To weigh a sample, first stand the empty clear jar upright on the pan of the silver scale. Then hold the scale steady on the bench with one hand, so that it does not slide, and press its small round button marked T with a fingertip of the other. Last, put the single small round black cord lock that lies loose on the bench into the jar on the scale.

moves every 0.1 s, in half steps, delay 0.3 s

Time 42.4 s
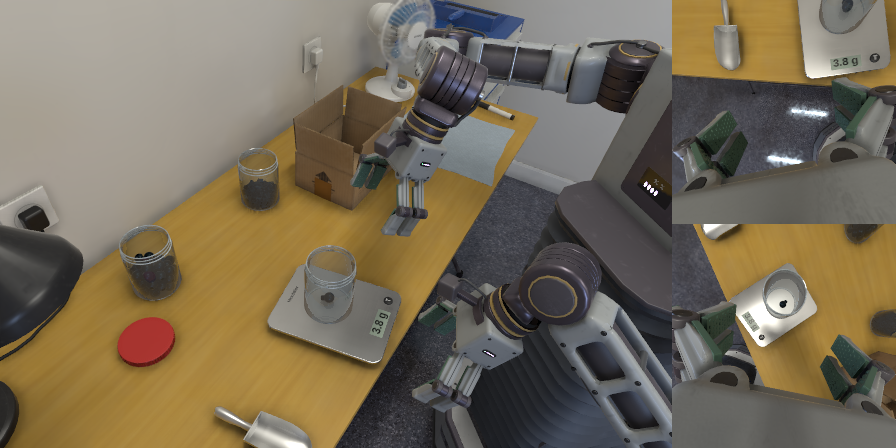C542 R525627395465593486464500593112e567603497 L542650340454588509520500598112e633649276

hold
hold
R502496500
hold
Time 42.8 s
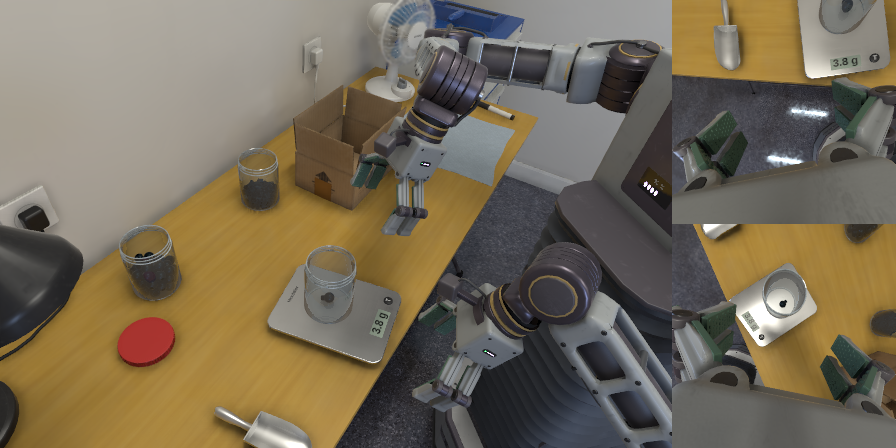C542 R525627395465593487464500593112e567603497 L542650340454588509520500598112e633649276

hold
hold
hold
hold
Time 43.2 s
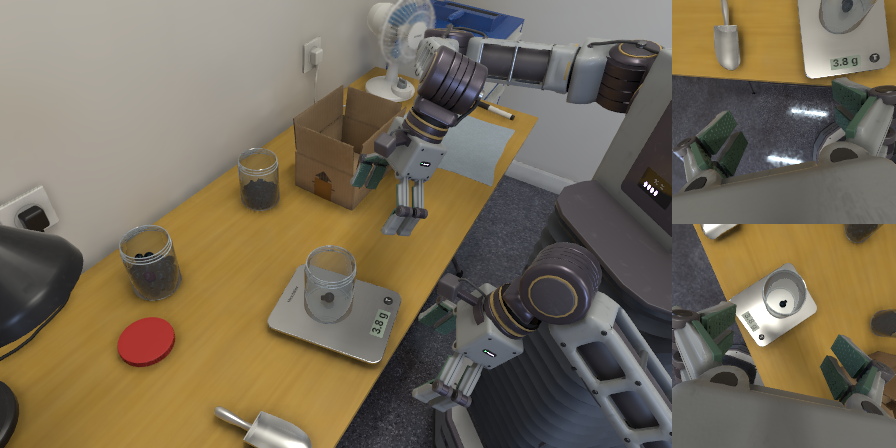C542 R525627395465593487464500593112e567603497 L542650340454588509520500598112e633649276

done
